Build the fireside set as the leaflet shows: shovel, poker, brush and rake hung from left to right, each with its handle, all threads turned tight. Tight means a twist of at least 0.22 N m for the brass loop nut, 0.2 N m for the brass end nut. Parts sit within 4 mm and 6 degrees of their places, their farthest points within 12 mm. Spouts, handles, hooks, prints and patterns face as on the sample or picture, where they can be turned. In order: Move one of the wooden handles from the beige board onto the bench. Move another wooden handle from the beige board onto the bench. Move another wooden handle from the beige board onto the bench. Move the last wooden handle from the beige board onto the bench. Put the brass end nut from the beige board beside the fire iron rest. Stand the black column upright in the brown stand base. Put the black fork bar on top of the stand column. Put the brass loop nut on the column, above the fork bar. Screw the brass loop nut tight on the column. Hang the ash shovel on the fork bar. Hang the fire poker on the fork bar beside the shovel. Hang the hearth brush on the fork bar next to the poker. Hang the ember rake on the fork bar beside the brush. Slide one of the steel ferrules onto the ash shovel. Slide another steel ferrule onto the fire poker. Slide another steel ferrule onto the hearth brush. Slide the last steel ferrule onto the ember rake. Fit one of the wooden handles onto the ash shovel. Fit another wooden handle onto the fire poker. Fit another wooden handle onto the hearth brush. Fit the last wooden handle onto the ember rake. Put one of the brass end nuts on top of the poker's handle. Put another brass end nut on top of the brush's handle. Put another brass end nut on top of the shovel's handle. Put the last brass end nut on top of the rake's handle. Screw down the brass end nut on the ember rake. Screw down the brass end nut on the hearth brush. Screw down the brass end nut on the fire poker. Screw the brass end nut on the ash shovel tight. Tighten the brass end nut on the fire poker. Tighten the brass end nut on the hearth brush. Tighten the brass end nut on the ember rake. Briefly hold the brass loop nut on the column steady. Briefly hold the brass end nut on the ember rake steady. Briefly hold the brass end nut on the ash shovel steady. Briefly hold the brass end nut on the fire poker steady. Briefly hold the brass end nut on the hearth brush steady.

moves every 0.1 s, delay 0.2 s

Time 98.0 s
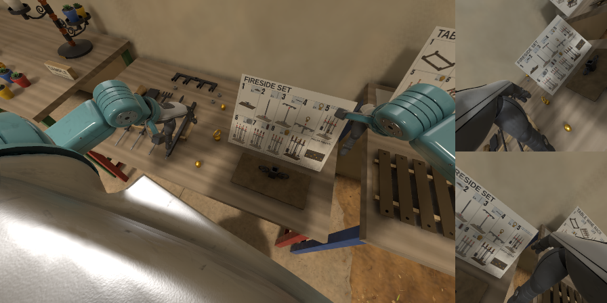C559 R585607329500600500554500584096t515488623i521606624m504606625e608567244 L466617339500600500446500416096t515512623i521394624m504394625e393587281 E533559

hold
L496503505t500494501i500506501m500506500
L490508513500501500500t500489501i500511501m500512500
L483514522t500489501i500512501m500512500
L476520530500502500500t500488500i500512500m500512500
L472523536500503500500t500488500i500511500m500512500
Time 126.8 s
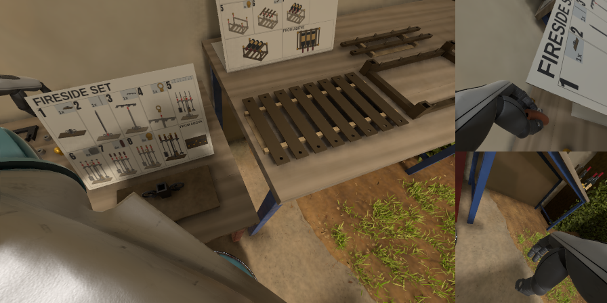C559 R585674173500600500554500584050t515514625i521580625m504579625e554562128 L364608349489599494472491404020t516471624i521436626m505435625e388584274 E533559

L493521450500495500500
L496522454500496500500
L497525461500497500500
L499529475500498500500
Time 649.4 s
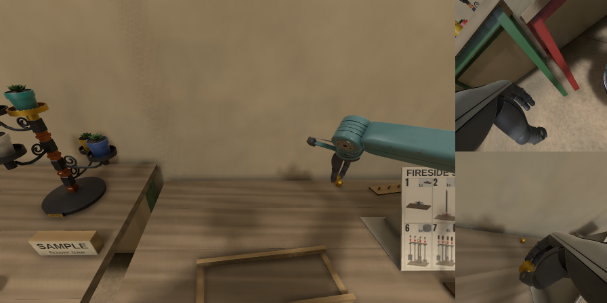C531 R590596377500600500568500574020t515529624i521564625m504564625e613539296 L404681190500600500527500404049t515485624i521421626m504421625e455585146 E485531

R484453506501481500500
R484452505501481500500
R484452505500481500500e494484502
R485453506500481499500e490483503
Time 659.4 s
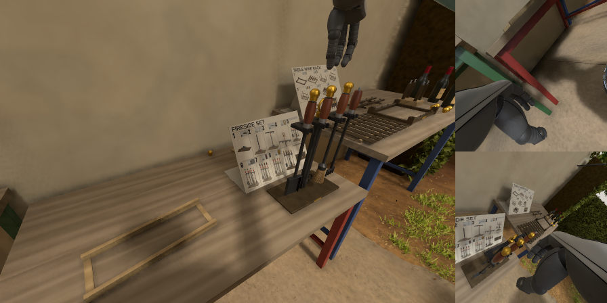C531 R562511369503600499569498572043t515518624i521576625m504576625e578501300 L404681190500600500527500404049t515485624i521421626m504421625e455585146 E485531

hold
hold
B500499504
B501496510
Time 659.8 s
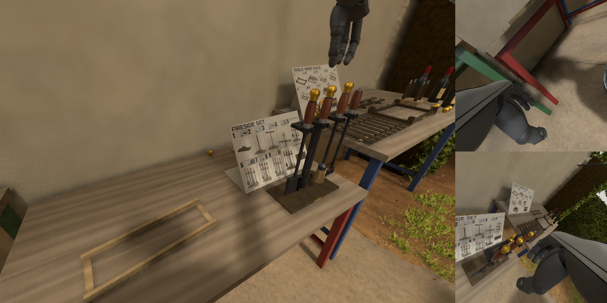C531 R562510368503600499569499572043t515518624i521576625m504576625e578500299 L404681190500600500527500404049t515485624i521421626m504421625e455585146 E485531

B501492517
B501489524
B502487530
B502484537
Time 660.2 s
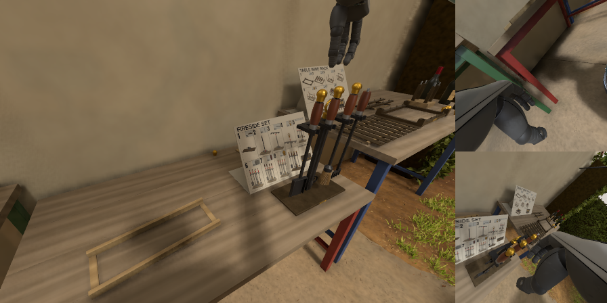C531 R562510368503600499569499572043t515518624i521576625m504576625e579500299 L404681190500600500526500404049t515485624i521421626m504421625e454585146 E485531

B502481543
B503479549
B504477554
B504475560
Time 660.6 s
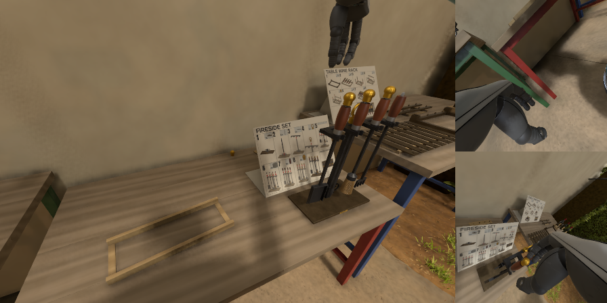C531 R562510368503600499570499572043t515518624i521576625m504576625e579500298 L404681190500600500527500404049t515485624i521421626m504421625e453585147 E485531

B504472565
B504470569
B505469572
B505468575
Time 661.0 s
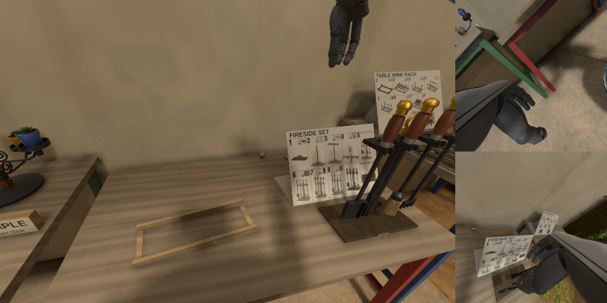C531 R562510368503600499570499572043t515518624i521576625m504576625e579500297 L404681190500600500527500404049t515485624i521421626m504421625e452585147 E485531

B506467578
B506465581
B506465582
B506465583
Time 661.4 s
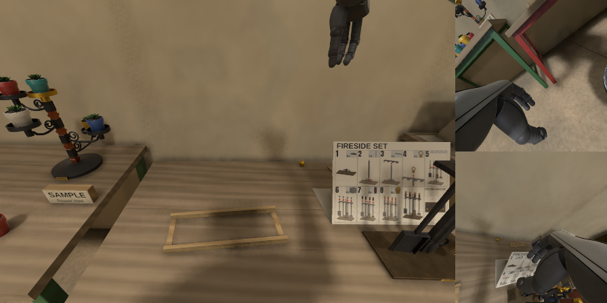C531 R562510368503600499570499572043t515518624i521576625m504576625e579500297 L404681190500600500527500404049t515485624i521421626m504421625e452585147 E485531

B506464583
B506464584
B506465583
B506466581
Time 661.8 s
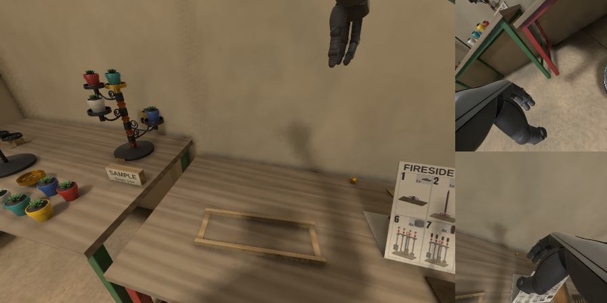C531 R562510368503600499570499572043t515518624i521576625m504576625e579500297 L404681190500600500526500404049t515485624i521421626m504421625e452585147 E485531

B505466579
B505467577
B505468574
B505470570
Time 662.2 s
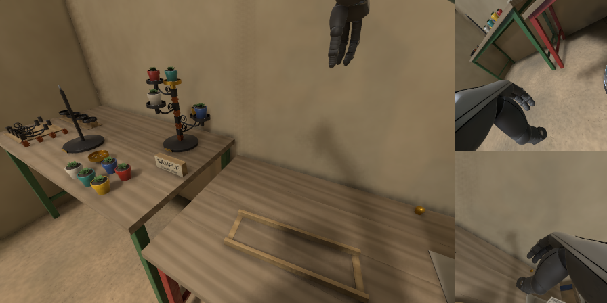C531 R562510368503600499570499572043t515518624i521576625m504576625e579500297 L404681190500600500527500404049t515485624i521421626m504421625e452585147 E485531

B504472565
B504474561
B504476556
B503478551
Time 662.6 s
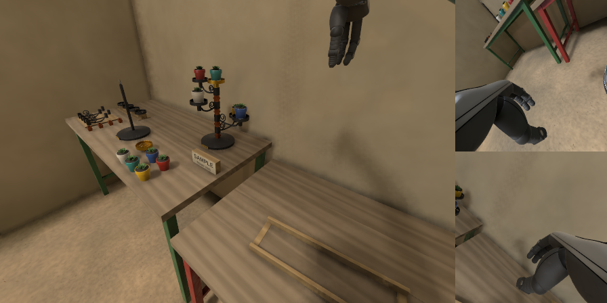C531 R562510368503600499570499572043t515518624i521576625m504576625e579500297 L404681190500600500527500404049t515485624i521421626m504421625e453585147 E485531

B502480545
B502483540
B502486533
B502489526
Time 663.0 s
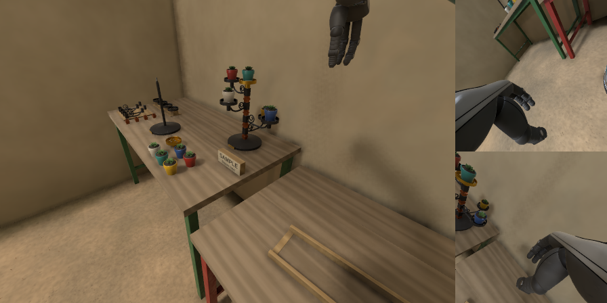C531 R562510368503600499570499572043t515518624i521576625m504576625e579500298 L404681190500600500527500404049t515485624i521421626m504421625e453585147 E485531

B501492519
B500495513
hold
hold
